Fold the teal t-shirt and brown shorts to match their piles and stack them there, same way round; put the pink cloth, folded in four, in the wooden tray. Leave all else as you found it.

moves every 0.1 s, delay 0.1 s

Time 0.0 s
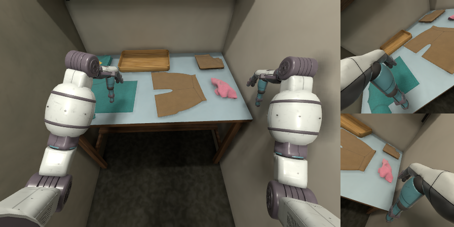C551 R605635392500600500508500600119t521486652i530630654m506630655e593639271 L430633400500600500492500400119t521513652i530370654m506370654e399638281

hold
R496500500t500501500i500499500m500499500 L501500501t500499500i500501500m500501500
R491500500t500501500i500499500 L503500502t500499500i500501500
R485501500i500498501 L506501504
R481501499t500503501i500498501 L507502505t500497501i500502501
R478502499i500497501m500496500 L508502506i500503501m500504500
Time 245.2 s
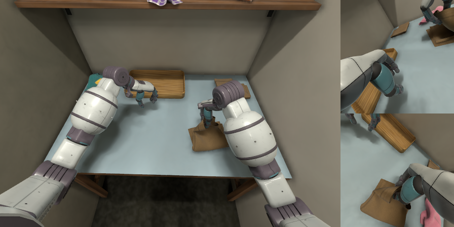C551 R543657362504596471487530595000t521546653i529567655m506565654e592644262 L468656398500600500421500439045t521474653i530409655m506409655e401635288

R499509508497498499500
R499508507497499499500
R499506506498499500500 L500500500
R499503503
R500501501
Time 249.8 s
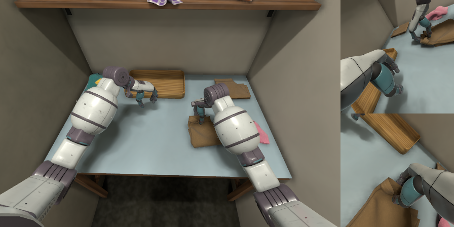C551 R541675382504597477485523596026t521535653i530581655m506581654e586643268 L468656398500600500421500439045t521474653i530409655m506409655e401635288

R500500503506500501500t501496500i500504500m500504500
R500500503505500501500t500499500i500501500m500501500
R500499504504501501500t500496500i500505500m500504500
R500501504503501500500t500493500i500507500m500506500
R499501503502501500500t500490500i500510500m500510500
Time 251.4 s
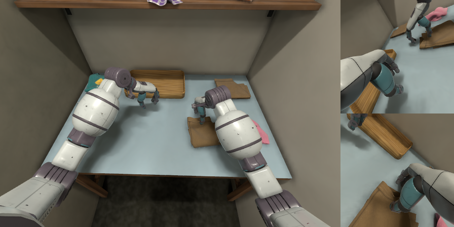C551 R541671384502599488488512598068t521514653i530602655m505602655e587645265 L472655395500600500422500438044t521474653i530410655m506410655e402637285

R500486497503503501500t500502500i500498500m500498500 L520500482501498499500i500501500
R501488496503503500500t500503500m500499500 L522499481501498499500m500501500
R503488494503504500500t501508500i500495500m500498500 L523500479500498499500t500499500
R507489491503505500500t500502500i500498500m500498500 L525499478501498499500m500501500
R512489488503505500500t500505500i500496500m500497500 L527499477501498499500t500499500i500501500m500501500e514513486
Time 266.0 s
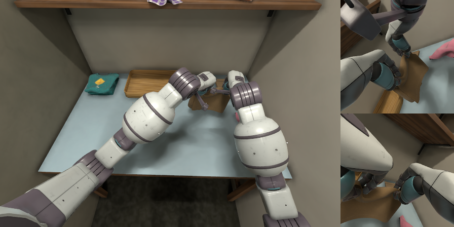C551 R566627390501591542535460585002t522549652i530572654m506571654e589649252 L538625386505591541429532437001t523449651i530428654m506428654e430637297

B513504493
B528508485
B541512479
B547513476
B545512478
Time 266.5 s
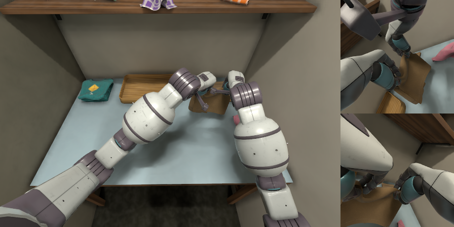C551 R566627390501591542535460585002t522549652i530572654m506571654e589649251 L538625386505591541429532437000t523449651i530428654m506428654e430637297

B533509483
B516505492
hold
hold
hold
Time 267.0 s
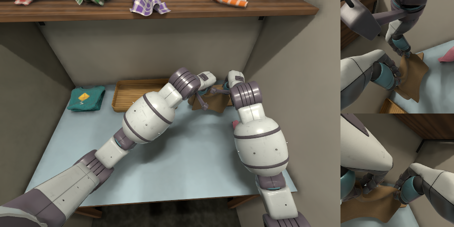C551 R566627390501591542535460585002t522549652i530572654m506571654e589649252 L538625386505591540429532437000t523449651i530428654m506428654e430637297

hold
hold
hold
hold
hold
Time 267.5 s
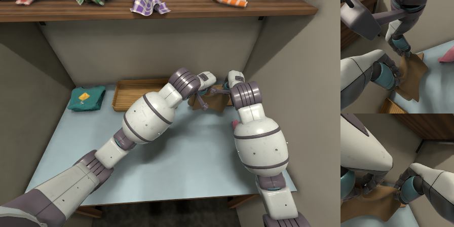C551 R566627390501591542535460585002t522549652i530572654m506571654e589649252 L538625386505591541429532437000t523449651i530428654m506428654e430637297

hold
hold
hold
hold
hold
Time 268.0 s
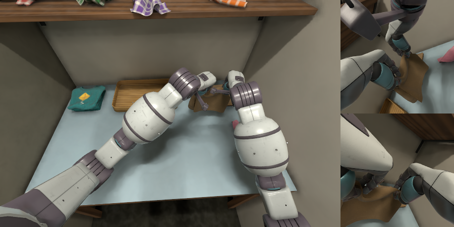C551 R566627390501591542535460585002t522549652i530572654m506571654e589649252 L538625386505591541429532437000t523449651i530428654m506428654e430637297

hold
hold
hold
hold
R503499503501500500500 L503500503
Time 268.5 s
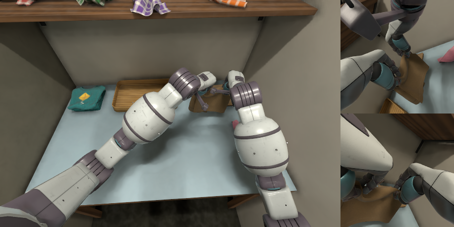C551 R566627390501591542535460585002t522549652i530572654m506571654e589649252 L538625386505591541429532437000t523449651i530428654m506428654e430637297

R507499506 L507500506501500500500
R510499509501500500500 L510500509502500500500
R512499511502499500500 L512500511e503492512
R513499513503499500500 L513499513502499500500e498485519
R514499515503500501500 L513499514503499501500e501486517
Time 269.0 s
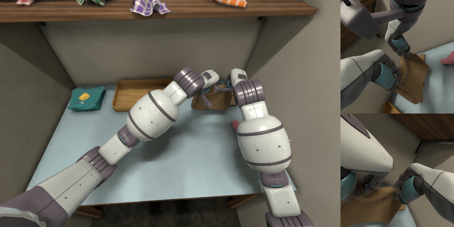C551 R571627395501589545534458584002t522549652i530572654m506571654e592647253 L543625392504590543430533437000t523449651i530428654m506428654e432634302

R515499516503500501500 L514500515503500500500e503487517
R516500517503499500500 L515500516503500500500e502485519
R517499518503499500500 L516500518503499500500e507486516
R518498520504499501500 L517499520503499500500
R518499521504499501500 L518500520503500500500
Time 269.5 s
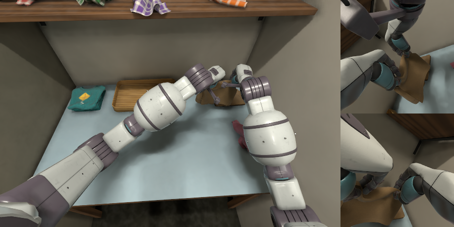C551 R579626404500587549534454582002t522549652i530572654m506571654e595645256 L551625400503588547430535438000t523449651i530428654m506428654e434628310

R517501521504500500500 L518501521504500500500
R517499523504500500500 L517500523504500500500
R517500524504499500500 L517500523504499500500
R517500525504499500500 L517499524504499500500
R516500525504499501500 L517501524504500500500
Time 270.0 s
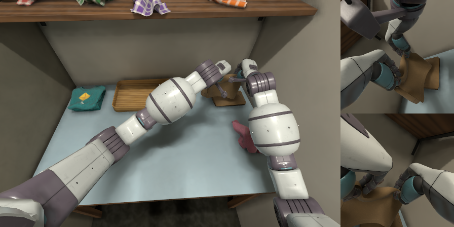C551 R589626418499584554533449579002t522549652i530572654m506571654e598641263 L561625413502585552431539440000t523449651i530428654m506428654e447623315

R516500525504499501500 L516500525504500501500
R516500526504499500500 L516500525504499500500
R516501526504499500500 L516501526504499500500
R516502527504499501500 L515502527504499500500e519488509
R515503527504499501500 L515502527504499500500e519487509
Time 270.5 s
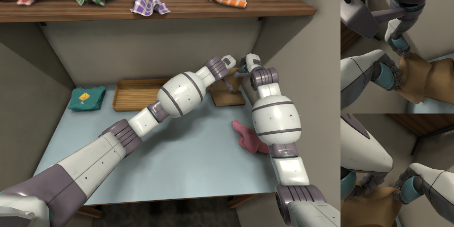C551 R598627432497580560532444577002t522549652i530572654m506571654e600636271 L570626427501582558431542441000t523449651i530428654m506428654e458617319

R513503527504499500500 L514503526504499500500e519487508
R511503526504499500500 L512503525504499500500e515484510
R510503524 L510503524504499500500e510479514
R507504522503499500500 L508504522503499500500e507478515
R505505520503499500500 L506505520503499500500e506479513
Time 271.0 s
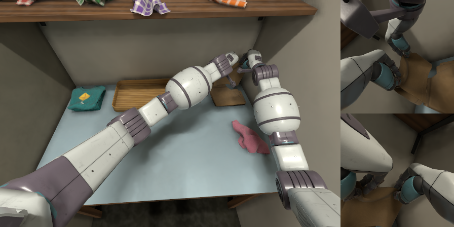C551 R603628445495577563531441575002t522549652i530572654m506571654e601631279 L576627439499578562432545442000t523449651i530428654m506428654e464610324

R504507518503500501500 L504507517503500500500e504481512
R503506516503500501500 L502507515e503483510
R501510513503500500500t502518493 L501510513502500500500e503485509
R501512511 L501512511502500500500e503487508
R500512509502500500500 L500511509e503490505
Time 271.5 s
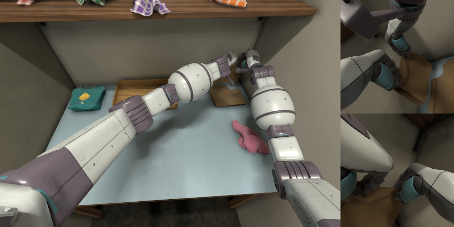C551 R605633454495574567531438572002t522549652i530572654m506571654e598628286 L578632448498575566432547444000t523449651i530428654m506428654e468599331

R500507508 L500508508501500500500e503493503
R500505504 L500504504e502496502
hold
L500498500
hold
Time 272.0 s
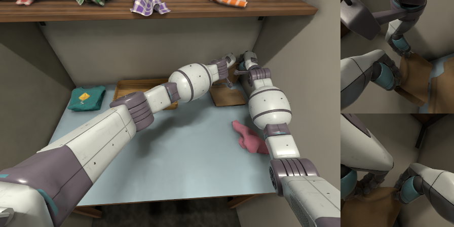C551 R605635456494573568531437571002t522549652i530572654m506571654e597627287 L577634451498575566432548444000t523449651i530428654m506428654e468597331

R500501499
hold
hold
hold
hold
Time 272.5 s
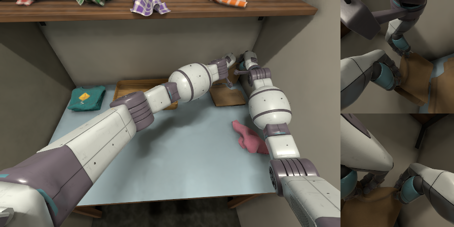C551 R605635456495573568531437571002t522549652i530572654m506571654e597627287 L577634451498575566432548444000t523449651i530428654m506428654e469597331

hold
hold
hold
hold
hold
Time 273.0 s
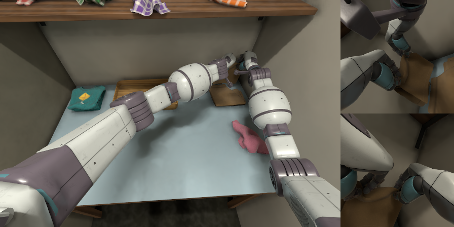C551 R605635456495573568531437571002t522549652i530572654m506571654e597627287 L577634451498575566432548444000t523449651i530428654m506428654e469597331

R500502500 L500502500
R500504500 L500504500e499497501
R500507499 L500507499e499496502
R501508499 L500507499e499496502
R501510498 L500510498e499498501
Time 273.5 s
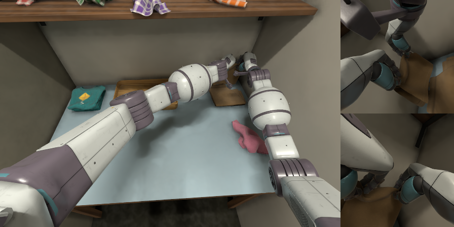C551 R605638456495573568531437571002t522549652i530572654m506571654e596628287 L578637450498575566432548444000t523449651i530428654m506428654e469596332

R501510497 L500510498e499498501
R501510497 L500510497e499498501
R501510497499500500500 L501510496499500500500e499498501
R500511495 L501512495e499498501
R501511494498500500500 L501512494498500500500e498498501
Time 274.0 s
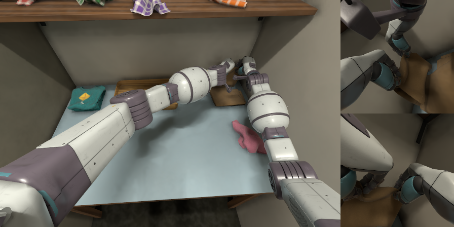C551 R606644454495574567531438572002t522549652i530572654m506571654e596629285 L578643448498575566432547444000t523449651i530428654m506428654e468595332

R501510493498500500500 L500509493498500500500e497498502
R501509492498500500500 L500508492497500500500e497498501
R501509491498500500500 L501509491497500500500e497500501
R501506491497500499500 L501507491497500500500e497501500
R501506491497500499500 L501506491497500500500e496502500
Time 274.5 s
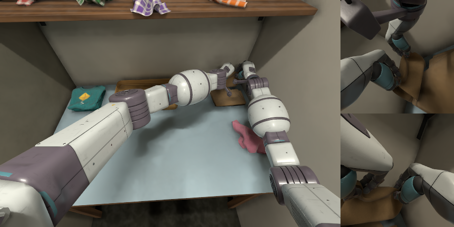C551 R606649449495577564531441574002t522549652i530572654m506571654e597631281 L578648444498578562432545442000t523449651i530428654m506428654e467595333

R501504491498500500500 L501504491497500499500e496502499
R501505491498500500500 L501505491497500499500e496502499
R500502492498500500500 L501503492
R500501494498500500500 L501501493499500500500
R501502495 L500502494498500500500
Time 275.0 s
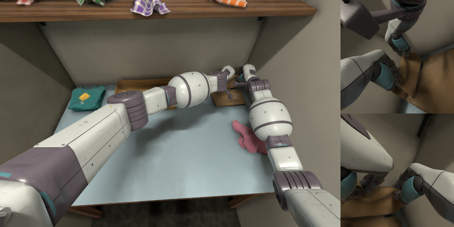C551 R606651445495579561530443576002t522549652i530572654m506571654e599633278 L579650440499581559433543440000t523449651i530428654m506428654e465596333

R501501497499500500500
hold
hold
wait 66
R500501498499500500500 L500501498
R500502495 L500502496499500500500
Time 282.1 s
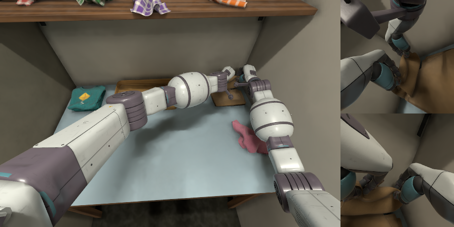C551 R607651444495580560530444577002t522549652i530572654m506571654e599633277 L579650439499581558433543440000t523449651i530428654m506428654e464596333

R501503494498500499500 L501503494498500500500
R501503493497500499500 L501503493497500500500m500506498
R501503492497500500500 L501503491496500499500
R501504491496500500500 L500504491496500499500
R501505490496500499500 L501506490496500500500t501484494m501506497
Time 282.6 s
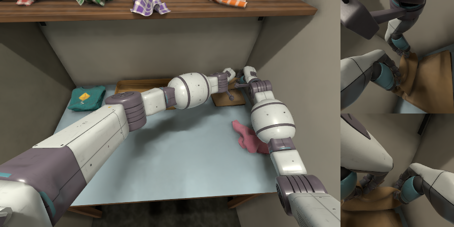C551 R607653440496583556530447580002t522549652i530572654m506571654e601633274 L579652435500584554433540438000t523449651i530428654m505429654e463597332

R501505490496500499500 L502506489496500500500i500514495
R502507489495500499500 L502507489495500499500
R502506489495500499500 L501506489495500499500
R501506489494500499500e511497495 L501506489494500499500i499514495
R500507489494500500500e510497495 L501508488494500499500e497498501
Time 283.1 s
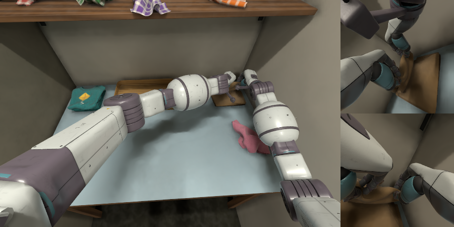C551 R608657434498587549529454584002t522549652i530572654m506571654e605633271 L580655429501588547433536435000t523449651i531428654m506429654e461598332

R501507489494500500500 L500508489494500499500t501483493m500506497
R502508488494500499500 L500507489494500499500
R501509488493500499500 L501509488493500500500
R501509488493500499500 L501509488493500500500
R501507490493499499500 L501507489493500499500
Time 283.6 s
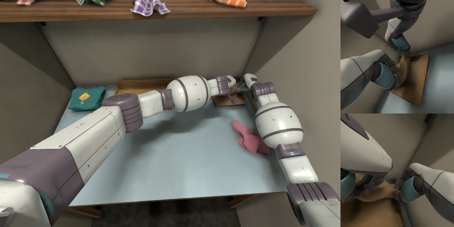C551 R608661428499592539529463588002t522549652i530572654m506571654e608633269 L581660422502593537434529431000t523449651i530428654m506429654e461598332

R501508489493499499500 L501508489493500499500
R501507490493500499500 L501507490493500499500
R501507491494500500500 L501506492494500499500
R501506494494500500500 L500506493494500499500
R501506494494500499500 L500506494494500499500
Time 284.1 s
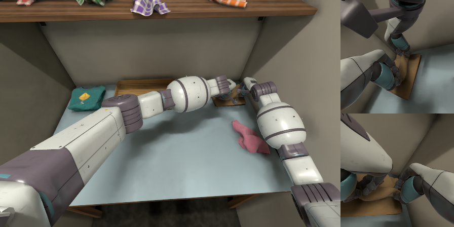C551 R609665422500596528528473592002t522549652i530571654m506571654e610631268 L581664417504597526434522428000t523449651i530428654m506429653e460599332

R500504495495500499500 L500504495495500499500
R500504496496500499500 L500504496496500500500
R500503497497500500500t502519493 L500504496497500500500
R500502498497500500500 L500503497497500500500
R500502499 L500503498
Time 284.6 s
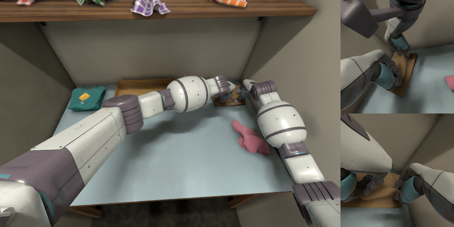C551 R609668419501598521528480594002t522549652i530571654m506571654e611631269 L581666414505598519434517427000t523450651i530428654m506429653e461599332

Ri499486495
hold
hold
R501500499499500500500m500494498 L500502499499500500500
R501501498498500500500 L499503498498500500500
R500501498497500499500 L499503497497500500500
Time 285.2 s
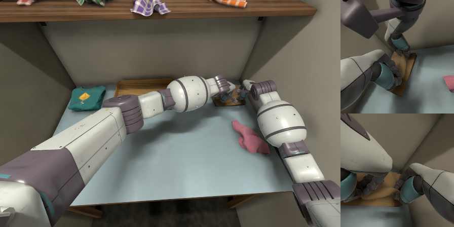C551 R609668419501598519527482594002t522548652i529571654m506571654e611630270 L581666414505598517434516426000t523450651i530428654m506429653e461599332

R500502497497500499500 L499504496496500500500
R500502497497500500500t502520492i500486495m501494497 L500504496
R500502497 L500505496498500500500
R500502498t501514495i500490497m500496498 L499505497498500500500t500489496i499510496m500504499
R500502498t500503499i500497499m500499500 L498504497t499500500i500503499m500500501
